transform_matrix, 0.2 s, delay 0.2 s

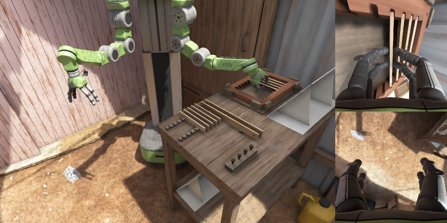R 542 -320 140, 0 0 -100, 15 99 0, 126, tips 18 -74 147, 18 74 147, -18 74 147, -18 -74 147. L 168 694 45, -49 50 -71, -50 51 70, 10, tips 19 13 144, 18 -13 145, -18 -13 146, -18 12 145. Base. Camera 1407 313 722, -79 -16 -59, -15 99 -7
right matrix: -0.989 0.151 -0.003 0.542 0.151 0.989 -0.003 -0.320 0.002 -0.003 -1.000 0.140; gripper: 0.126; thumb: 0.018 -0.074 0.147; index: 0.018 0.074 0.147; middle: -0.018 0.074 0.147; ring: -0.018 -0.074 0.147
left matrix: -0.715 -0.495 -0.494 0.168 -0.699 0.512 0.499 0.694 0.006 0.702 -0.712 0.045; gripper: 0.010; thumb: 0.019 0.013 0.144; index: 0.018 -0.013 0.145; middle: -0.018 -0.013 0.146; ring: -0.018 0.012 0.145
base: 0.000 0.000 0.000

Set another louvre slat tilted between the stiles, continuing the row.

right matrix: -0.989 0.151 -0.003 0.542 0.151 0.989 -0.002 -0.320 0.003 -0.002 -1.000 0.140
left matrix: -0.716 -0.504 -0.482 0.205 -0.698 0.520 0.493 0.655 0.002 0.690 -0.724 0.092; gripper: 0.015; thumb: 0.019 0.015 0.146; index: 0.018 -0.015 0.146; middle: -0.018 -0.015 0.147; ring: -0.018 0.016 0.146
